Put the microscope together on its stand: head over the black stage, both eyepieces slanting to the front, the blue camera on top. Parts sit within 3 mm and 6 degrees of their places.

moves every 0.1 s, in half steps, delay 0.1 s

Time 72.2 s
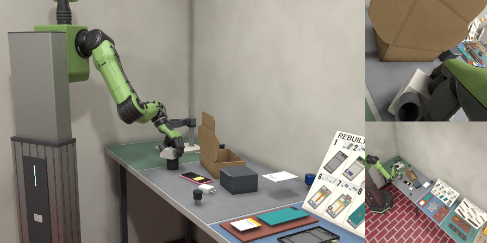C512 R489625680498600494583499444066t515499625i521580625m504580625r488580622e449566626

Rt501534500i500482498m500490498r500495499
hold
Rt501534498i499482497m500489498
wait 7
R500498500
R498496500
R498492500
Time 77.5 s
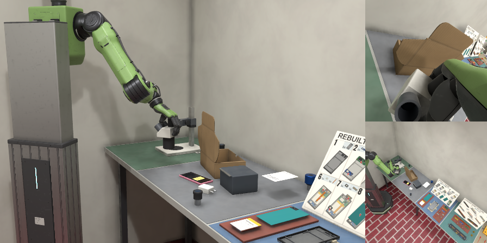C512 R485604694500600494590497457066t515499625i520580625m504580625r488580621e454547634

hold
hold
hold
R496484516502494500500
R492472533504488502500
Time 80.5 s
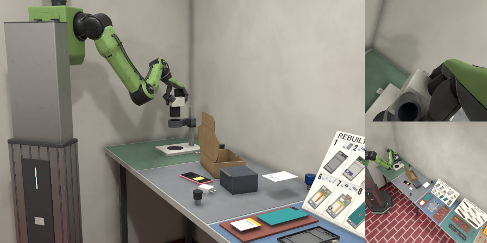C512 R491577759504600497588498547066t515499625i521580625m504580625r488580621e455556680

hold
R496492500
hold
hold
R496494502
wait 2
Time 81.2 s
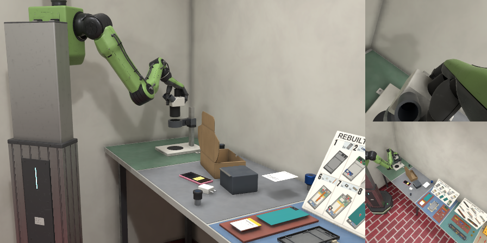C512 R491577759503600497588498547066t515499625i521580625m504580625r488580621e455556680

hold
hold
R496492500
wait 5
R498496500
hold
R496498500e502506502
R496500502e500510502
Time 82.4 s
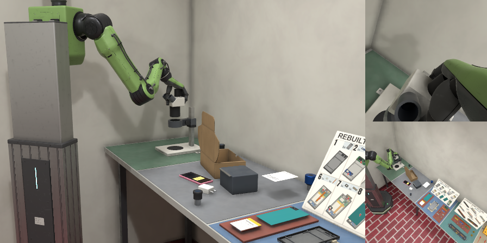C512 R491577759503600497588498547066t515499625i521580625m504580625r488580621e455556680

R496502502e502512502
R498502502e500510502
R498502500e500510500
R496502500e502510502
R496504500e500512500
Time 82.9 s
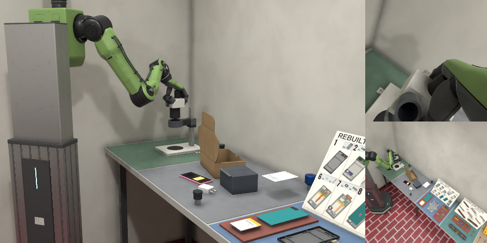C512 R491579759504600497588498547066t515499625i521580625m504580625r488580621e455558680

R496504500e500512502
R498504500e502510502
R498504500e502512504
R498504502e500514504
R496504502e500512502
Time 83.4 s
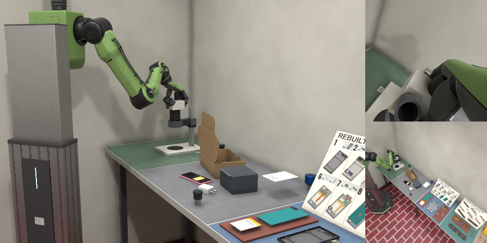C512 R491582759504600497588498547066t515499625i521580625m504580625r488580621e455561680

R496502502e500512500
R496502500e500510500
R496500500t501532499e500510500
R498500500e500508500
R498500500e500508500
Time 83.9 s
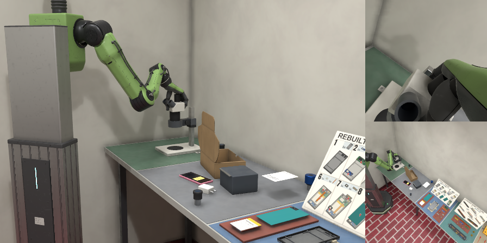C512 R491584759504600497588498547066t515499625i521580625m504580625r488580621e455563680

Re500506502
R496496500
R496496502
hold
hold
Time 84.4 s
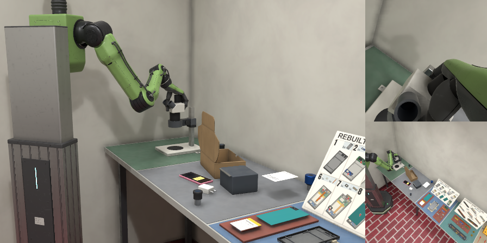C512 R491585759503600497588498547066t516499625i521580625m504580625r488580621e455564680

hold
R496500500e502510502
R496514500e502524502
R496532500e500538502
R498542502e498544500
R496544502e498544500
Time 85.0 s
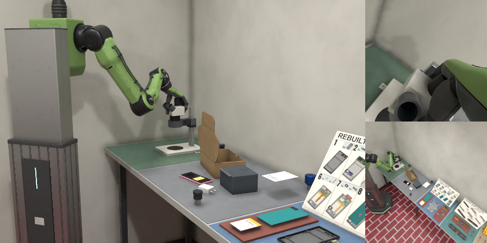C512 R491592759503600497588498547066t516499625i521580625m504580625r488580621e455570679

R496534502e500542504
R496516500e503532506
Rt499532499m500490498r500496500
hold
hold
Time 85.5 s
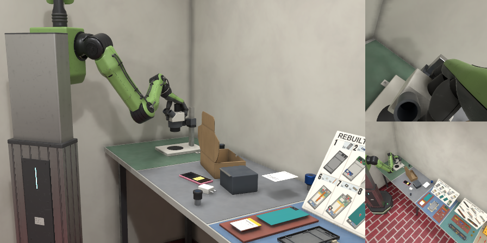C512 R491597759504600497588498547066t516499625i521580625m504580625r488580622e455576680

hold
Rt499531499i500483497
R496502502t499515501i500492499m500495499r500498500
Rt500499500i500501500m500501500r500501500
Rt500498500i500502500m500502500r500502500
Rt500497500i500503500m500503500r500503500
Rt500497500i500503500m500503500r500504500
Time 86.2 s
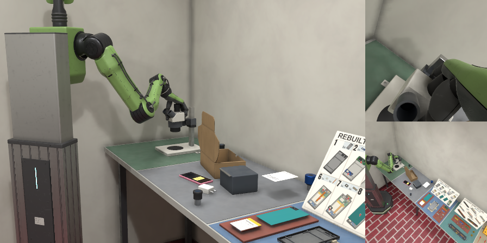C512 R491597759504600497588498547071t515496624i521582625m504582625r487582622e455576680

R498502500500500500500t500493499i500514500m500513500r500513500
Ri500520500m500522500r500524500
Rt500495499m500520500
R500500500r500512499
Ri500504499
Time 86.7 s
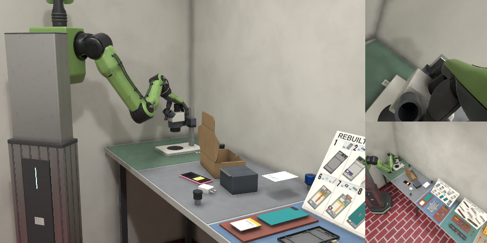C512 R491597759504600498588498547096t515488623i521603625m504604626r487606622e455576680

hold
hold
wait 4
R502502500
hold
hold
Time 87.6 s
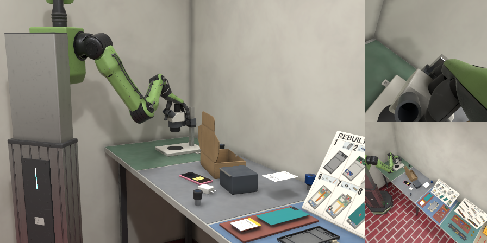C512 R491597759504600497588498547096t516488623i521606624m504606626r487607621e455576680

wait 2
R500496500
R500484500e500486500
R500468500e500468500
R500452500e500454502
R498444500e502452502
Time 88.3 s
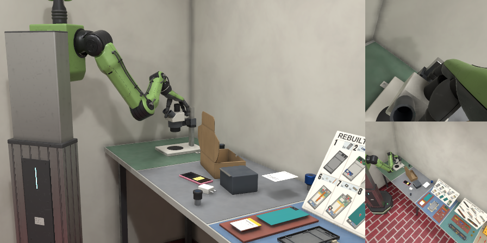C512 R491591759504600497588498547096t516488623i521606624m504606626r487607621e455571680

R500442500e502452504
R500450500e502454502
R500456500e500456500
R500458500e500456500
R500464500e498456498
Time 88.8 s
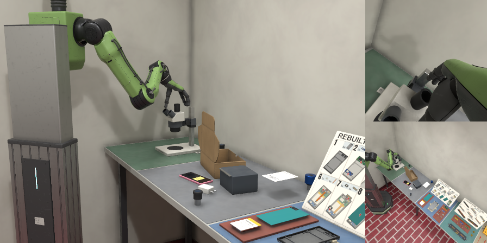C512 R491578759504600497588498547096t516488623i521606624m504606626r487607621e455558680

R500476500e498468496
R500492498
hold
R500500500
hold
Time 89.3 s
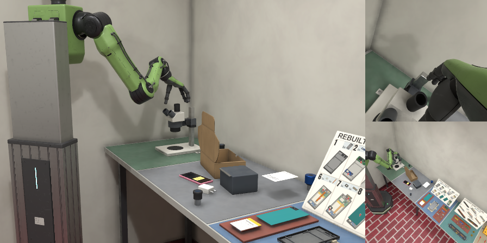C512 R491576758504600497588498547096t516488623i521606624m504606626r487607621e455554680

hold
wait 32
Ri501500500r500498500
Rm501500500r500480501
Ri502500500m502500500r501448487
Ri502500500r502437458
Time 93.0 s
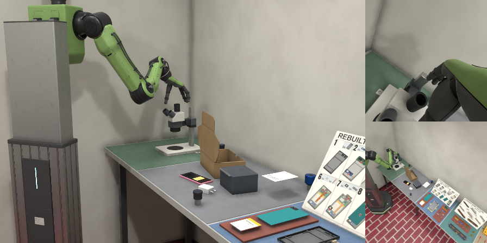C512 R491575759504600497588498547096t516488623i522606624m504606626r487584622e455554680

Rm502500500r503456447
Rr502484459
Rr501499482
hold
R502500498500502500500t500504501i500492501m500496499r500500498
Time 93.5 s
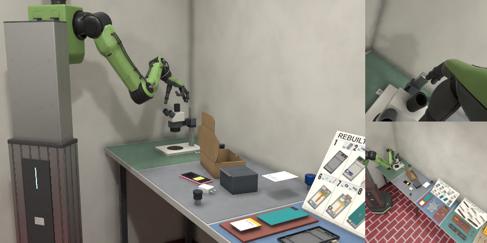C512 R491575759504600497588498547096t515488623i523606624m506606626r490540568e455554680

R512498487500508500500t499512501i500484501m500489499
R525496473500516498500i500485501m500488500
R541496456500526496500t500513500i500488500m500487500
R554496448501532494500t500512500i500488500m500487500
R562498447503534492500t500513500i500495500m500488500
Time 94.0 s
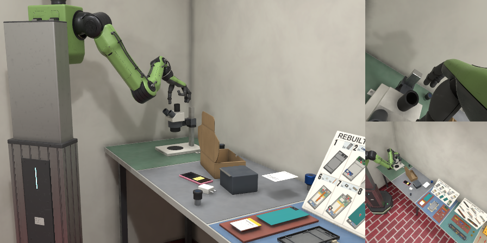C512 R497575752505600497594496535072t515502624i523588625m506591625r490540566e460551674

R568502451505536492500t500507500i500495500m500495500
R577512458505534492500t500505500i500497500m500495500
R588522470505532494500i500498500m500499500
R592538486504524498500t501510499i500495499m500495499r500501498
R590548502502516502500t500502500i500499500m500499500r500500499
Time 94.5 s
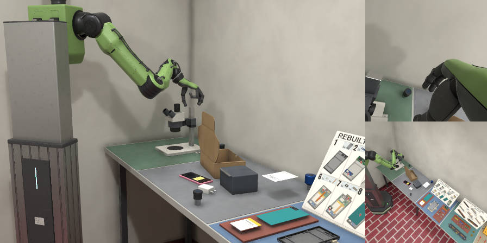C512 R517578742510600499599490505053t515513624i523580625m506581625r490540566e468545671

R585552514502508504500t500508500i500495500m500495500r500500498
R578550519501504506500t500496501i500502501m500501501r500500501
R574542520501502506500r500500501
R571530516499502506500t500495500m500502500
R566514507500502504500
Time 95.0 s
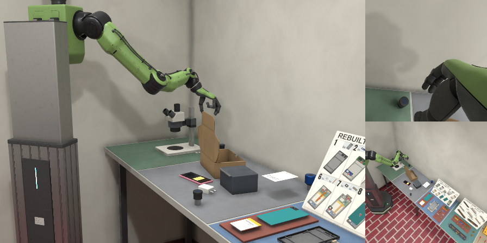C512 R540591746504600498600496498050t515514625i523580626m506580625r490540566e470541686

R560504501500504504500
R549494495500506502500
R537490492500506502500
R519492492
R506496497
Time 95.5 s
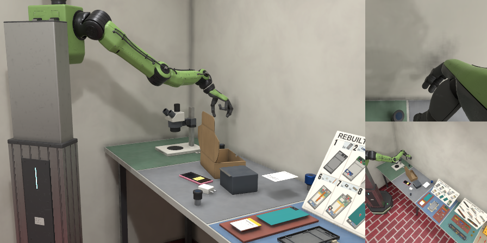C512 R551591745501600498600499494051t515514624i523580626m506580625r490540566e474534695

hold
hold
R500502500
R500514500e500514498
R500528500e500532498
R498544500e500546498
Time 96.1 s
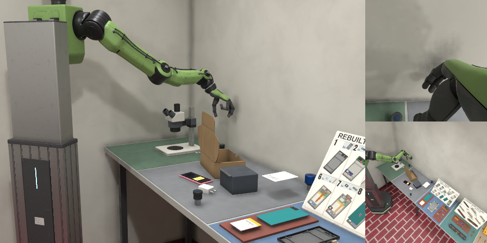C512 R551593745501600498600499494051t515514624i523580626m506580625r490540566e474537694

R500554502e498546502
R500560502e498548504
R500554502e498548502
R500548502e500548500
R500546502e500548498
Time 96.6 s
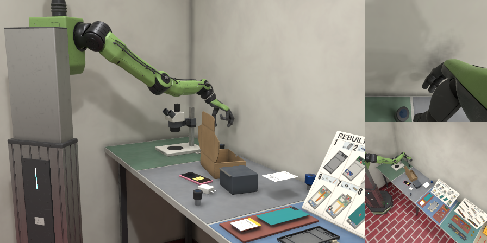C512 R551608745501600498600499494051t515514624i523580626m506580625r490540566e473549695

R500546500e500548498
R500548500e500548498
R500544500e500546498
R500532502e502544496
R500516502
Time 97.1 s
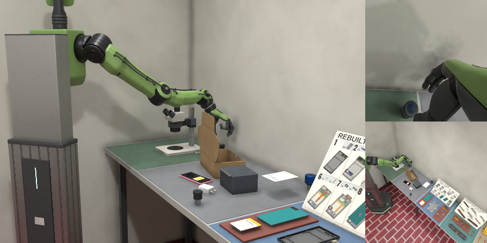C512 R551618745501600498600499494051t515514624i523580626m506580625r490540566e474562695

hold
hold
hold
hold
R500518500500498500500
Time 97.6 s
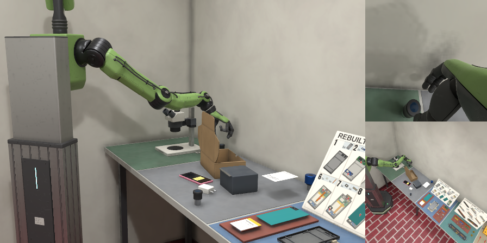C512 R551619745501600498600499494051t515514624i523580626m506580625r490540566e474563695

R498534500502494500500
R498546500502492500500
R498548500502492500500
R498542500502492500500
R498534500502492500500
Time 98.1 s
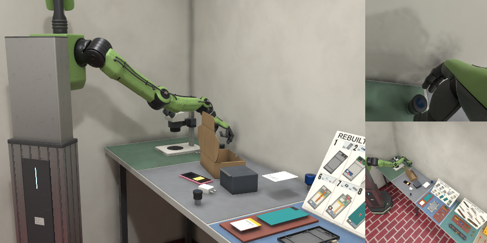C512 R551629745500600500600500500051t515514624i523580626m506580625r490540566e472563697

R500522500
R500514500500496500500
R500506500500498500500
hold
R500500500
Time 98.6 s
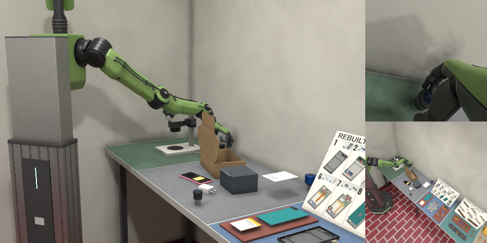C512 R551634745500600500600500503051t515514624i523580626m506580625r490540566e472563698

hold
Rt500505500i500495499m500496500
Rt500506500m500495500
Ri500495500
Rt500504500i500496500m500495500
Rt500504500i500496500m500495500
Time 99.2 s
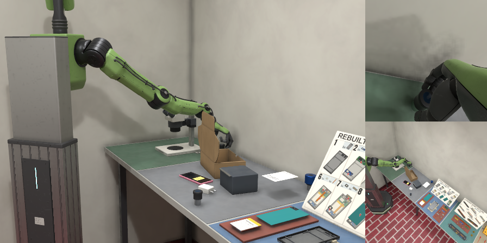C512 R551634745500600500600500503038t515520624i523573625m506574625r490540566e472563698

Rt500504500i500495500
Rt500504500i500496500m500495500
Rt500504500i500496500m500496500
Rt500504500i500495500m500495500
Rt499500500i501500500m500500501
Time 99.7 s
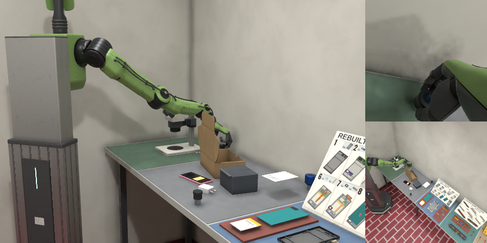C512 R551634745500600500600500503029t515524625i523569625m506568625r490540566e472563698

Rt500509498i500497499m500497499r500500499
Rt501518495i499493498m500493497r500500497
R500498500t502523493i498489497m500489495
R500490500500502500500r500500497
R500478500500504500500t502522494i498488497m499489496r500500497
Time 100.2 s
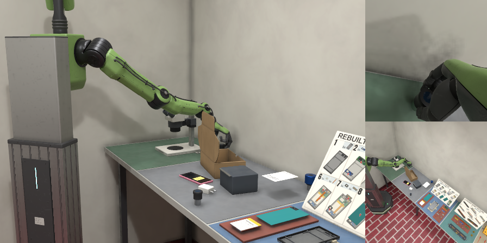C512 R551633745500600500600500503026t515526624i524568625m506567625r490540563e472563698

R500462500498508500500
R500446500498508498500i499488497r500500497
R503428494496506496500m500489496r500500497
R502416486493502491500
R496404481487496487500r500501498
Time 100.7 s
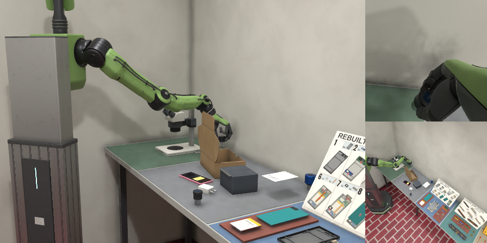C512 R552618744504600497600496497026t515526624i524568625m506567625r490540558e474564691

R486398480484486484500
R473396487482480482500
R460398496484476482500t502522493r500501499
R449402506486474482500
R442406518488472485500
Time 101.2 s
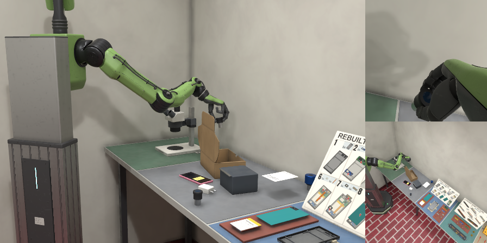C512 R544592741522597486597481516026t515526624i524568625m506567625r490542557e477563678

R438412529492468485500r499501499
R437418541496466485500
R446424552500466486500
R455430561503466488500
R466438569506464487500
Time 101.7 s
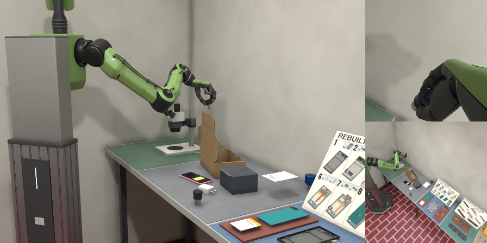C512 R530569753539592494583468546026t515526624i524568625m506567625r489543556e477563678

R478446572506464485500
R490456571506466483500
R497464566506468483500
R504476557504470478500
R509488547501470476500
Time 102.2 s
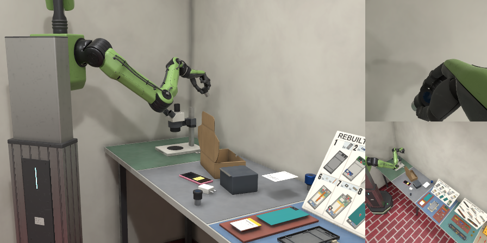C512 R529560769552585509562455564026t515526624i524568625m506567625r489543556e475564685

R513502532497472475500
R512512519493474473500
R511518505491478475500
R508520497490482479500
R505520494492486483500
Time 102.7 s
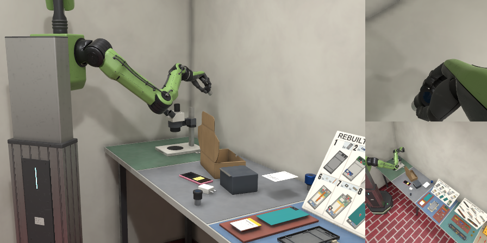C512 R533562774566573516537449578026t515526624i524568625m506567625r489543556e475566680

R503516494493490487500
R500508496497494494500
hold
hold
hold
Rt503522493i498487496 B497500503
